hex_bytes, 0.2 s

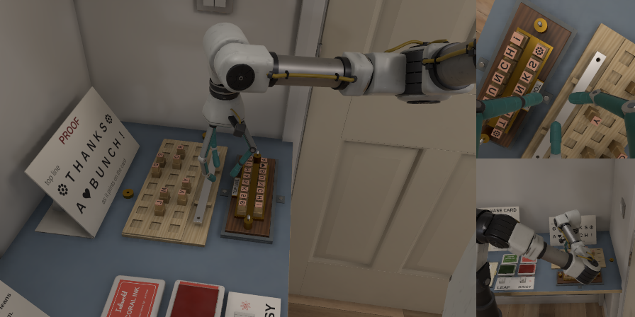R -10 597 672, -1 100 1, -99 -2 14, 40, tips 0 -26 200, 23 13 200, -23 13 200. Base. Camera 691, 3 64 77, 100 -5 0

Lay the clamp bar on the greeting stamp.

76F9058EF81F81A7EDC61800800800800800800800800800800800800
